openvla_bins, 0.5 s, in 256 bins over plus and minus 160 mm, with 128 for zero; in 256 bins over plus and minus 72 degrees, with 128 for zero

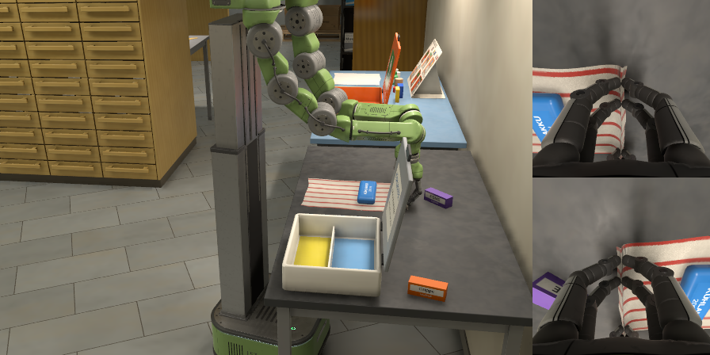R 498 79 2048, 3 92 40, -98 -6 20, 0, tips 18 -8 147, 18 8 147, -18 7 148, -18 -8 147. L 531 9 2206, 3 92 40, 98 6 -20, 0, tips 18 7 147, 18 -8 147, -18 -7 148, -18 9 148. Base. Camera 939, -3 -92 -40

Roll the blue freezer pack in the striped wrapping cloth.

73 87 123 128 128 128 0 128 136 122 128 117 119 128 117 118 128 138 119 76 89 123 128 128 128 0 128 126 126 128 131 125 128 131 125 128 125 125 128 128 128
